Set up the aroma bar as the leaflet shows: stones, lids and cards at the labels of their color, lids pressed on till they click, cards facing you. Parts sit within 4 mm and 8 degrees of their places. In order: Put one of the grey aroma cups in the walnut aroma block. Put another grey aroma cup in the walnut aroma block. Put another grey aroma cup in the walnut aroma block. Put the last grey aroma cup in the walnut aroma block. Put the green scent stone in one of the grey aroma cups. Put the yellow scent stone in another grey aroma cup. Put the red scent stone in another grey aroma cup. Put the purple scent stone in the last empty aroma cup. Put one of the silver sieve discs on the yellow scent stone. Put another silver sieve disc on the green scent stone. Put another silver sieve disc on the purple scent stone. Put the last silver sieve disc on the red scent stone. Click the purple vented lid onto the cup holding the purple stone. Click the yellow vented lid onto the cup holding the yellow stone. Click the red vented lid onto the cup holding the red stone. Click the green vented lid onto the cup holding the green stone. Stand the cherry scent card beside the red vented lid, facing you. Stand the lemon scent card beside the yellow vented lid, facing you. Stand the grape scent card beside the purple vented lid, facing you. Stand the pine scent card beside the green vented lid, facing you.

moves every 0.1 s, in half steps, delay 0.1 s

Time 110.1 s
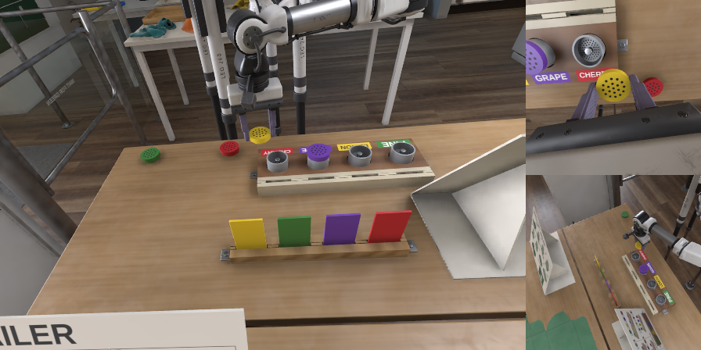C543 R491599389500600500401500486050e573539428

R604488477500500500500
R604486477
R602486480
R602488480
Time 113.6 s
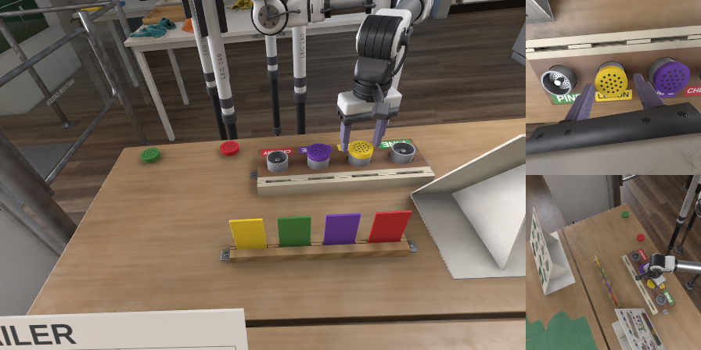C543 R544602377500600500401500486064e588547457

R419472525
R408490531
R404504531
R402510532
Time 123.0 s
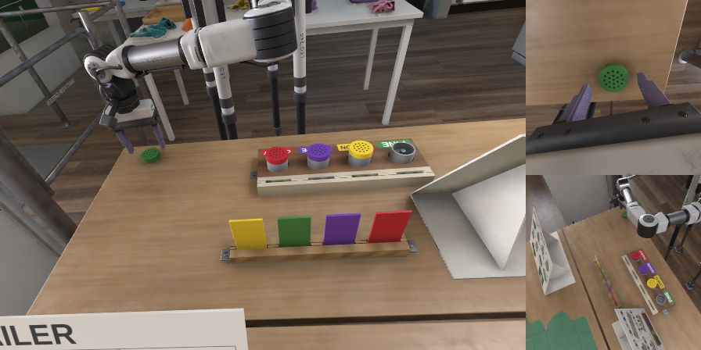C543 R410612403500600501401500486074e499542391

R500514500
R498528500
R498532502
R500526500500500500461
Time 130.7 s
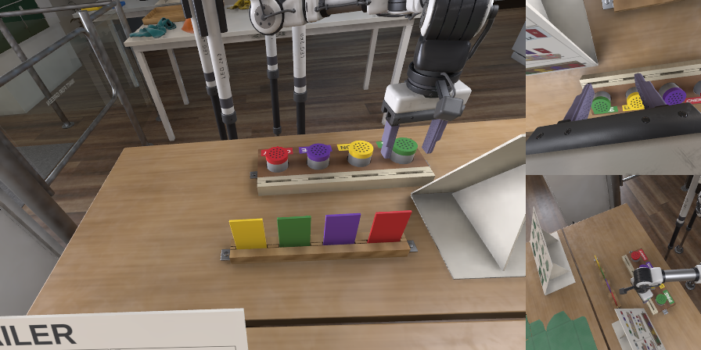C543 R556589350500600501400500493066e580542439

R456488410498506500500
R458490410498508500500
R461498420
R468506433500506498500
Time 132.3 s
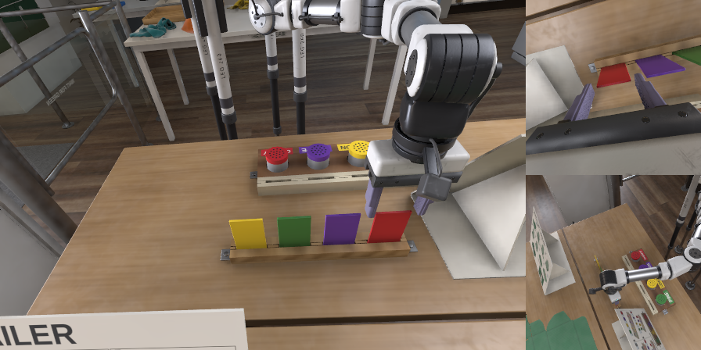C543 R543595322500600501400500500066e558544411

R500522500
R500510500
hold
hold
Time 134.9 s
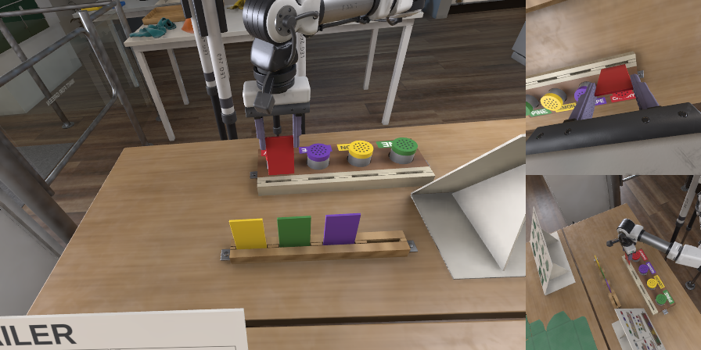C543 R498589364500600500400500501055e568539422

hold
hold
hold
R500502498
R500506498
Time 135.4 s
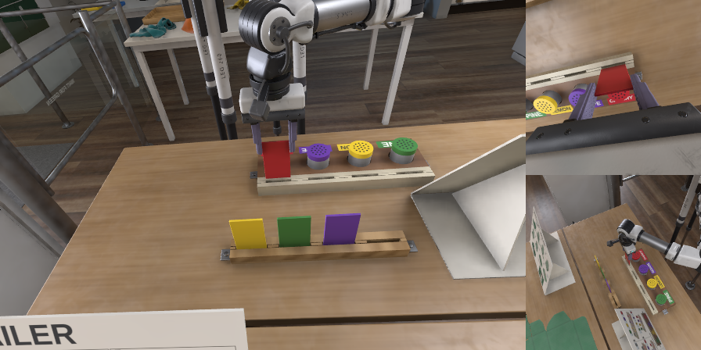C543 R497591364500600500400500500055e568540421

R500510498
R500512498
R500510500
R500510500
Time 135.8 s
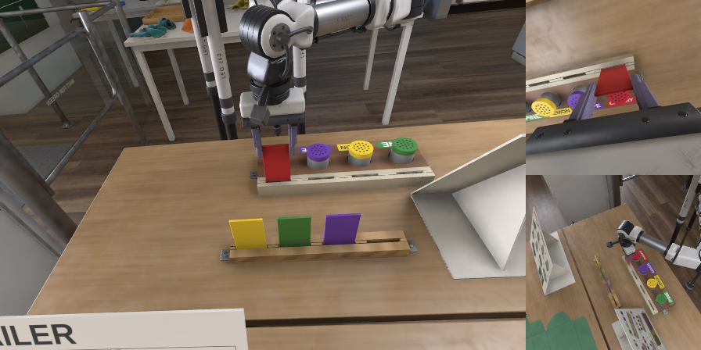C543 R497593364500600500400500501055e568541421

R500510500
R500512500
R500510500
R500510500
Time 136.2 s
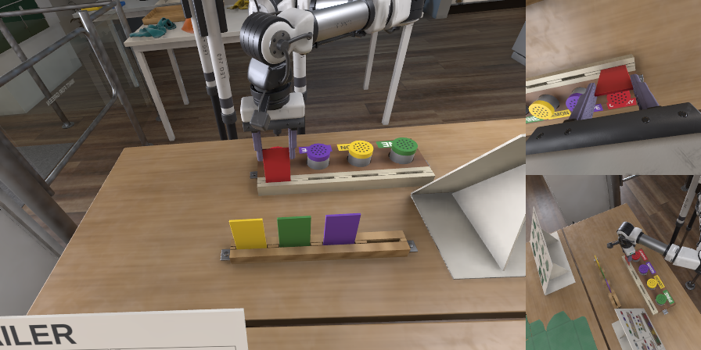C543 R497595364500600500400500501055e568542421

R500510500
R500512500
R500510500500500500512
hold
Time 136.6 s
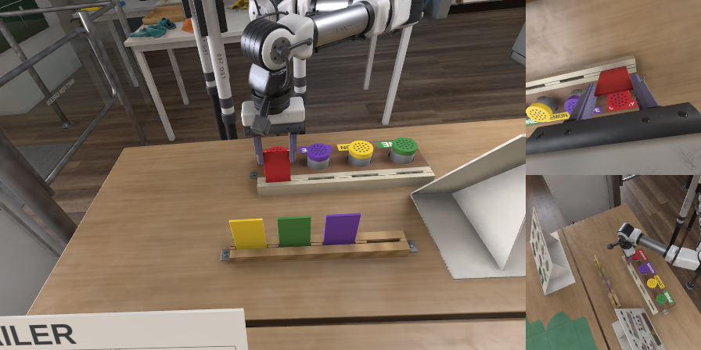C543 R497598364500600500400500500055e568543421

hold
R500500500
hold
hold
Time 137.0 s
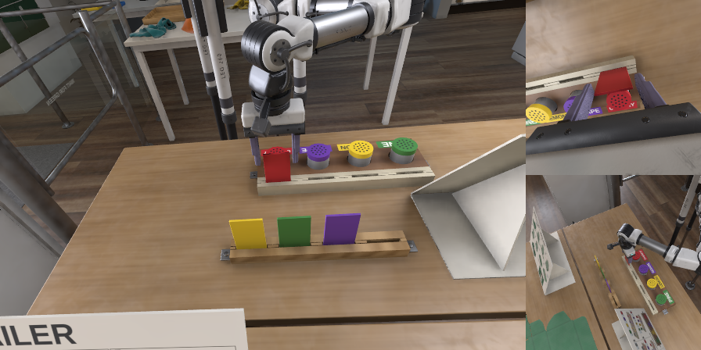C543 R497598364500600500400500501067e568543421

hold
hold
hold
R500490500
R500478500
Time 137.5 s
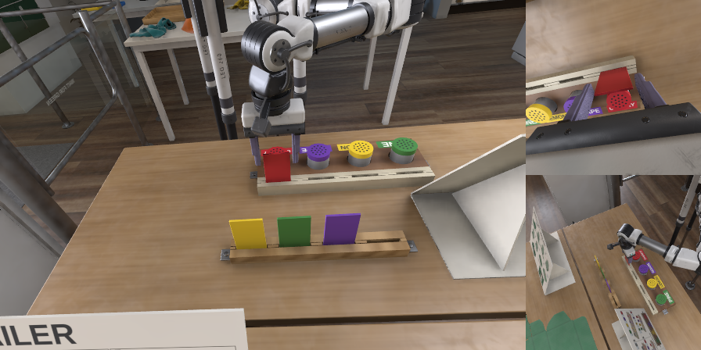C543 R497598364500600500400500501067e568543421

R500466500
R497460496
R492458477
R484462454
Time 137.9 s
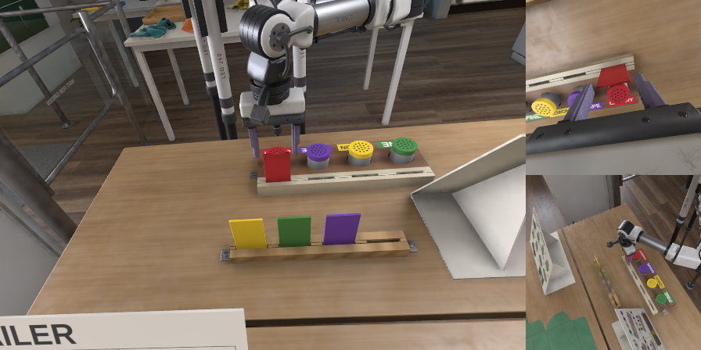C543 R497592364500600500400500501067e567540421

R473472426
R464482403
R463492393
R463498393
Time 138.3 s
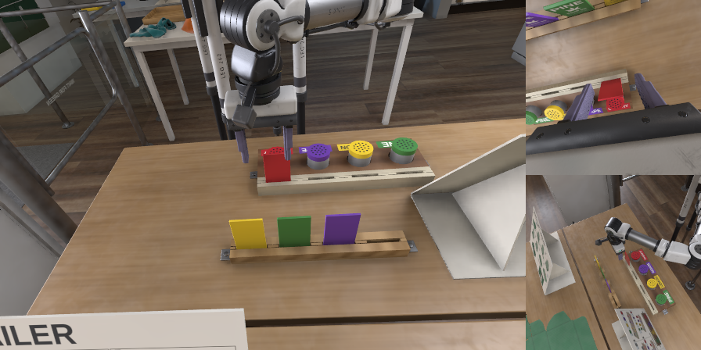C543 R492585349500600501400500501067e557537411

R466506398
R468514410
R479524437
R487526464
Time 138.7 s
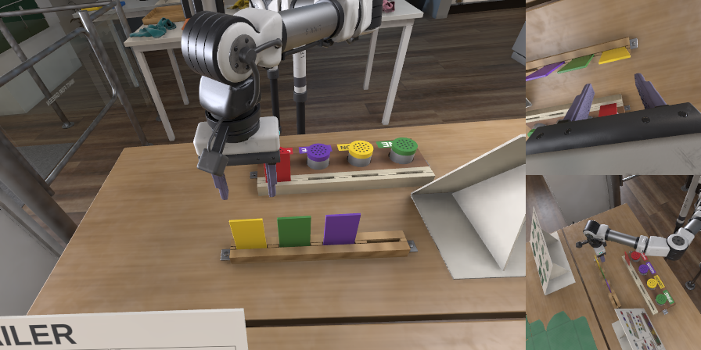C543 R484586328500600501400500500067e538538400

R497518484
R499508494
hold
hold
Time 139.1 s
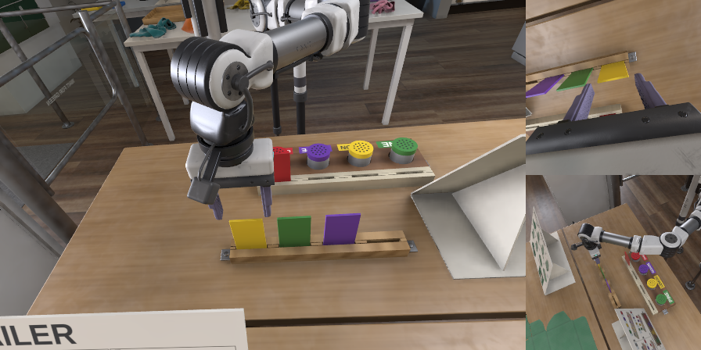C543 R482590323500600500400500501067e533540397

R502520502
R504538501
R502544502
R500538500500500500473
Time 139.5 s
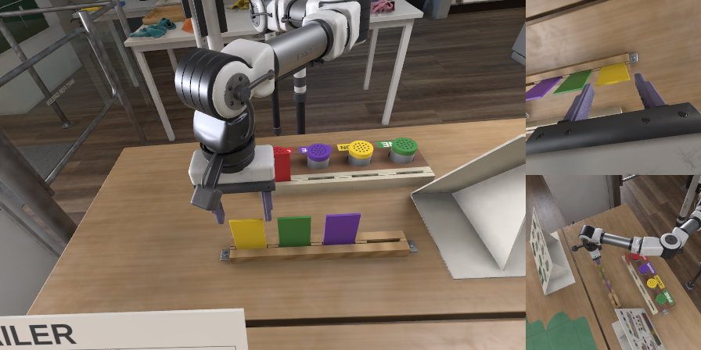C543 R483594323500600500400500500067e534542397

R500524500
hold
hold
R500500500
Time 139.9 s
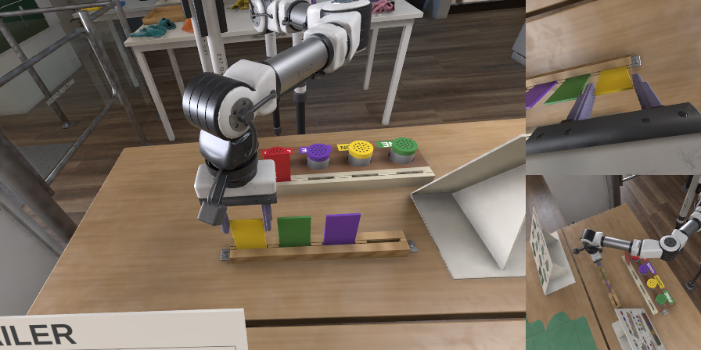C543 R483599323500600500400500500055e535545397

hold
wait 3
R500488500
R500476500
R500464500
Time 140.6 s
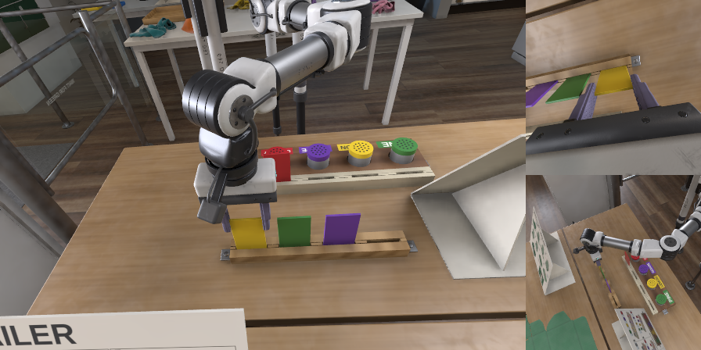C543 R483598323500600500400500500055e535545397

R503458504
R513458518
R529462537
R549472560
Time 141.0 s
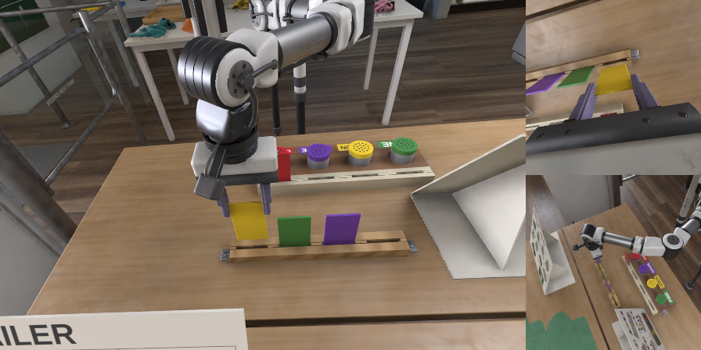C543 R485589326501600500400501500055e536540399

R566482576
R577490578
R582496575
R588498572
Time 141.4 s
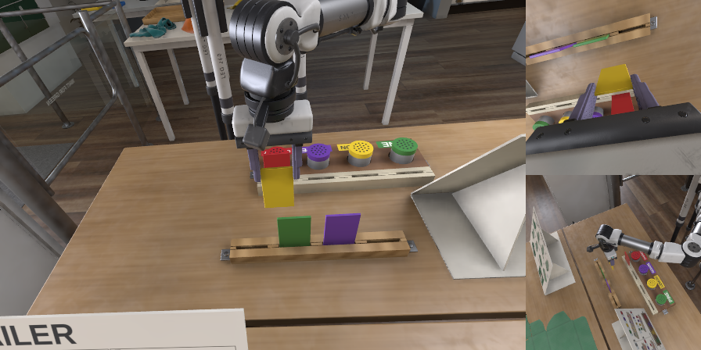C543 R499586341500600499400500500055e554538409

R593498567
R596500560
R599500553
R601500545
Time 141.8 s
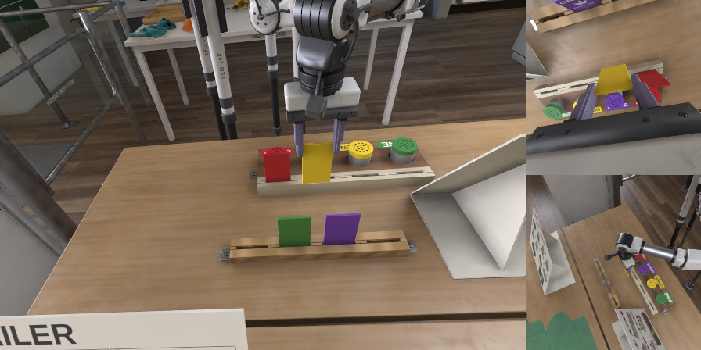C543 R519585355500600500400500500055e571538426

R602502539
R597510531
R581518524
R553526513
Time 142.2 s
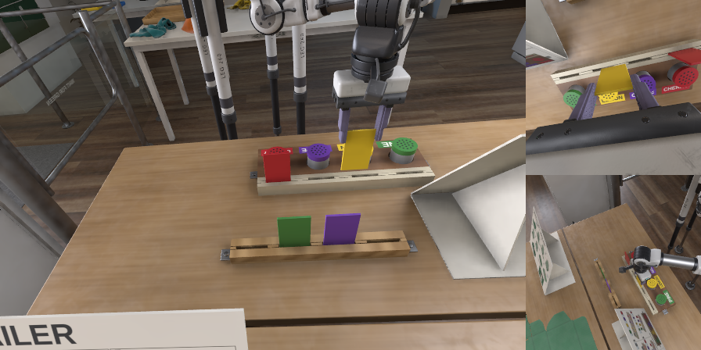C543 R540587362500600500400500500055e581540441

R527528505
R508518501
R502506500
hold
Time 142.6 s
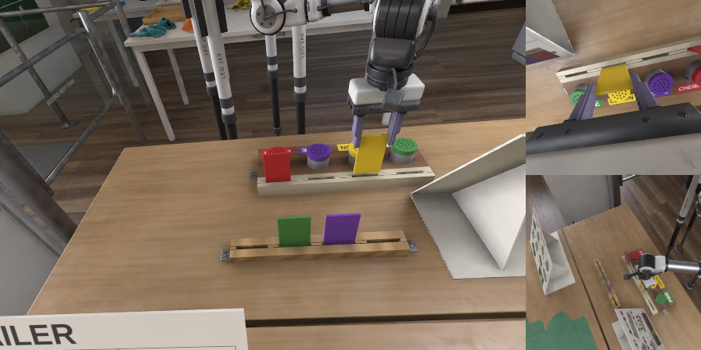C543 R546591363500600500400500501055e583542445

hold
R498502500
R498506500
R498510500
R498512500
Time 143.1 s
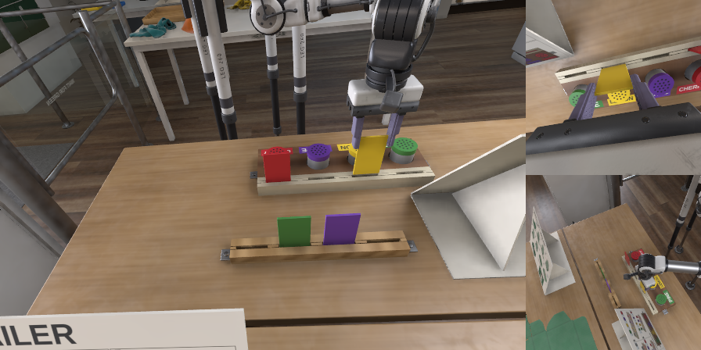C543 R545592363500600500400500500055e583543445

R500512500
R500510500
R500510502
R500510500
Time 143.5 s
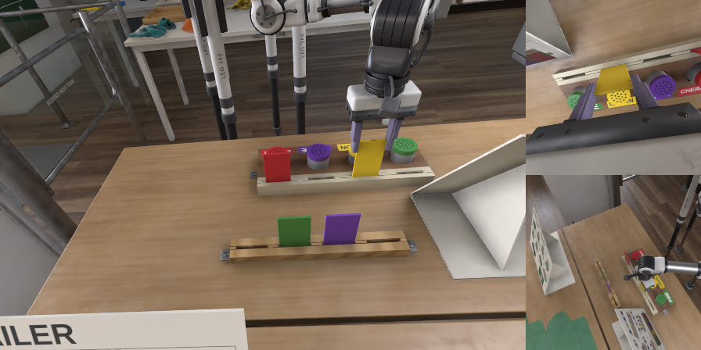C543 R545594364500600500400500500055e584544445

R502510500
R500512500
R500512500
R500510500
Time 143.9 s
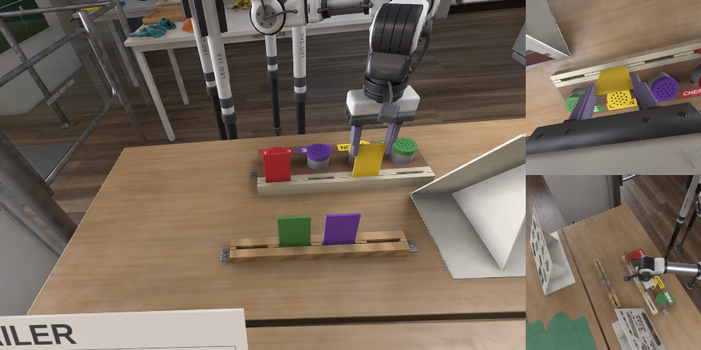C543 R545597364500600500400500500055e584545446

R500508500500500500512
R500506500
hold
hold
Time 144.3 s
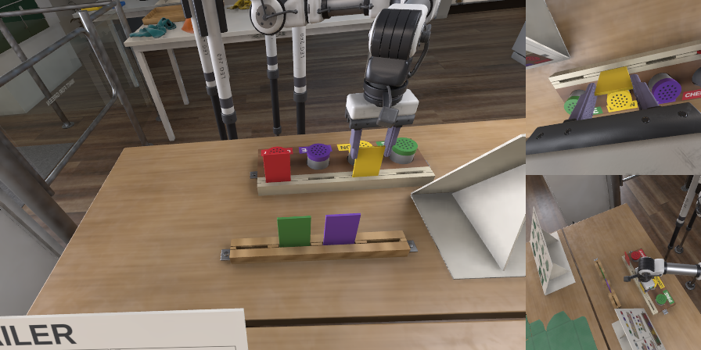C543 R545598364500600500400500500055e584546446

hold
hold
hold
hold
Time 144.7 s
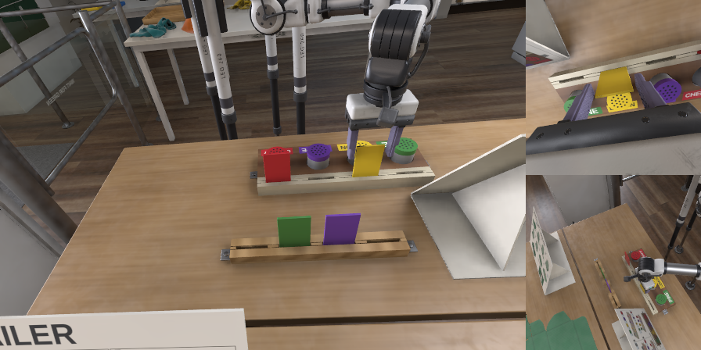C543 R545598364500600500400500500067e584546446

hold
R500490500
R500478500
R498466500
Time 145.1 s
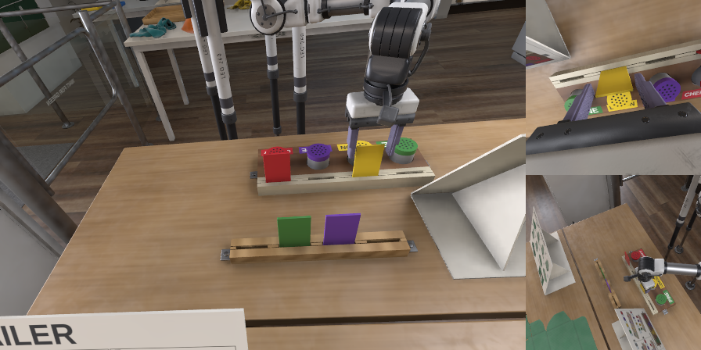C543 R545597364500600500400500500067e584546446

R498460498
R491460483
R482466467
R467474441
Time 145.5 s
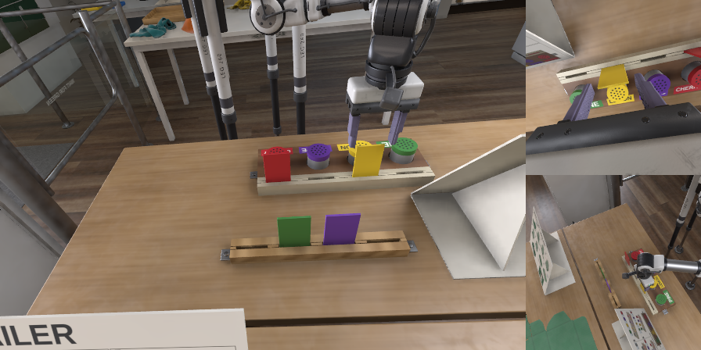C543 R544589361500600500400500500067e583542444

R458480422
R452488413
R452494411
R452500411
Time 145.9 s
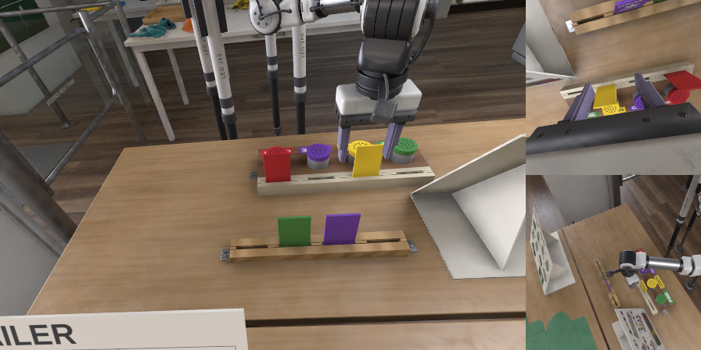C543 R535585345500600501400500500067e574539429

R454504413
R457508420498500500500
R463514431
R475522454
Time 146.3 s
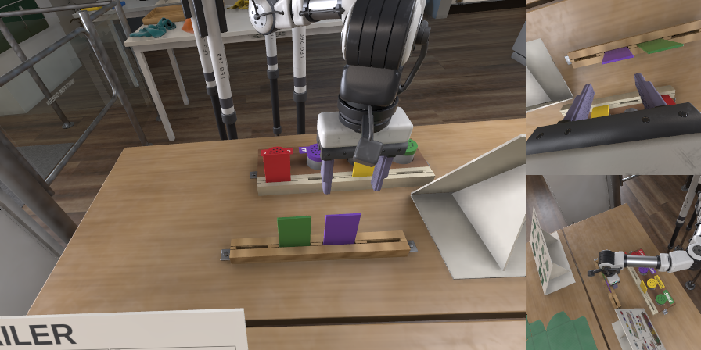C543 R525586327500600501400500500067e559539413

R488526476
R496518491
hold
hold
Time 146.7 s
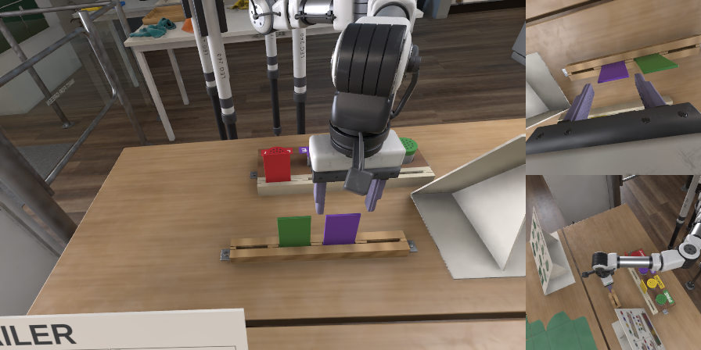C543 R523590323500600500400500500067e553541408

hold
R502520500
R502538500
R502544500
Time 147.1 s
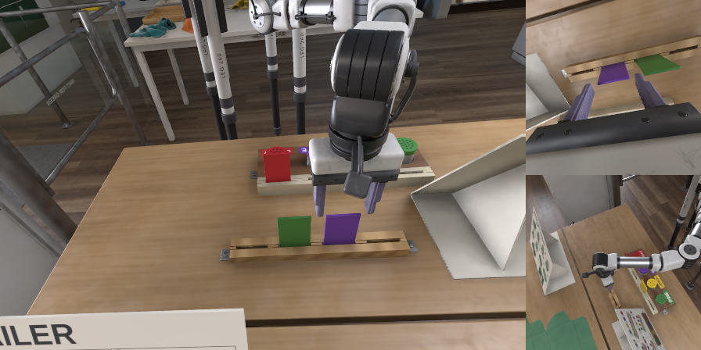C543 R523591323500600500400500500067e553542408

R500538500500500500473
R500522500
R500510500
hold
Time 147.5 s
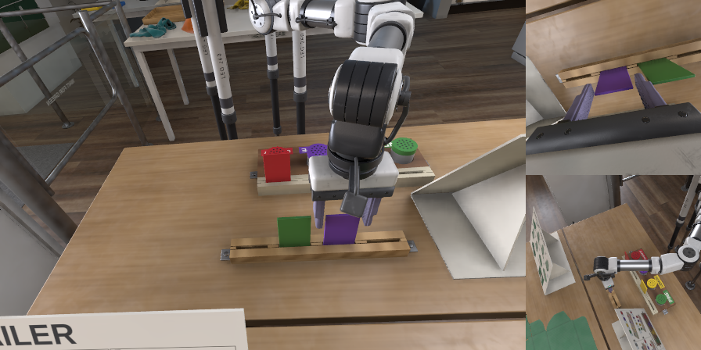C543 R523599322500600500400500501067e554546408

hold
hold
hold
hold
